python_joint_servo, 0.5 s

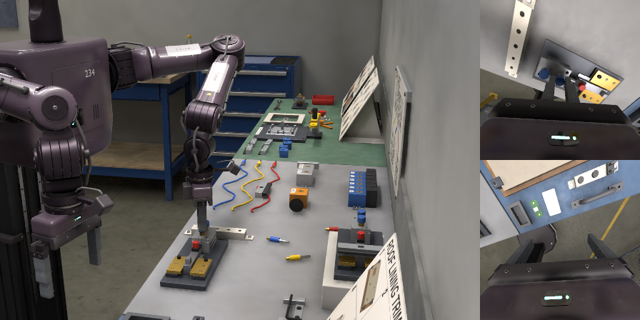R joints -22 121 15 124 -65 18 138, 384 -342 211, 0 0 -100, 0 -100 0, 110. L joints 99 44 -121 125 -66 -8 22, 351 165 86, 0 0 -100, 56 -83 0, 18. Torso joints 811. Base. Camera 1018 -998 694, -41 86 -31, 90 43 -1
right.servo_j([-0.389, 2.111, 0.255, 2.157, -1.133, 0.309, 2.402])
right.gripper.move(0.110)
left.servo_j([1.730, 0.766, -2.108, 2.177, -1.152, -0.145, 0.379])
left.gripper.move(0.018)
torso.move(0.811)
base.move(0.000, 0.000, 0.000)

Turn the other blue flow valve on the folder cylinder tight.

right.servo_j([-0.385, 2.112, 0.256, 2.157, -1.136, 0.313, 2.402])
left.servo_j([1.792, 0.740, -2.175, 2.186, -1.106, -0.121, -0.707])
left.gripper.move(0.000)
torso.move(0.810)
